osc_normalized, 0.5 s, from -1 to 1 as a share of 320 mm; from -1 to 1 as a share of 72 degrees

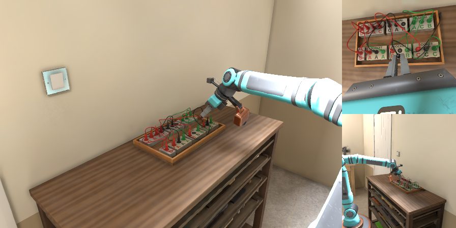R 644 -7 150, 53 24 -81, 42 -91 0, 9. Base. Camera -187 695 632, 77 -48 -41, -54 -84 -1

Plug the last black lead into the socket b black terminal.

[0.089, 0.048, -0.183, 0.006, -0.004, 0.000, 1.00, 0.000, 0.000, 0.000]
